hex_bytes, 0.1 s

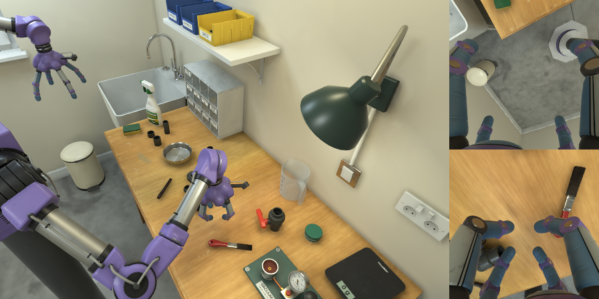R -34 874 654, 4 100 4, -69 6 -72, 56, tips 0 -38 179, 38 0 179, 0 38 179, -38 0 179. L -778 619 1173, 0 100 0, 78 0 -63, 195, tips 0 110 179, 110 0 179, 0 -110 179, -110 0 179. Camera 968, 0 65 76, 100 1 0

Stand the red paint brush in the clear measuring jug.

8A78CD84979583A866B66800800800800800800800800800800800800800800800800800800000800800800800800800800800800800800800
